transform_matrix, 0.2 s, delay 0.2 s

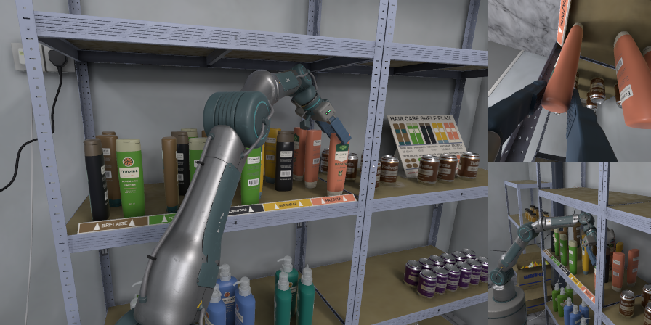R 472 -590 1214, 2 -68 -73, 100 1 2, 38. Base. Camera -301 -26 1333, 93 -29 -22, -29 -96 1
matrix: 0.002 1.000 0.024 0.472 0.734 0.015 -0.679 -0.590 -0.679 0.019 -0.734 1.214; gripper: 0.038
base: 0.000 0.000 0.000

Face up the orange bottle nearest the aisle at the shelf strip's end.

matrix: -0.001 1.000 0.022 0.473 0.735 0.016 -0.678 -0.589 -0.678 0.016 -0.735 1.212; gripper: 0.000
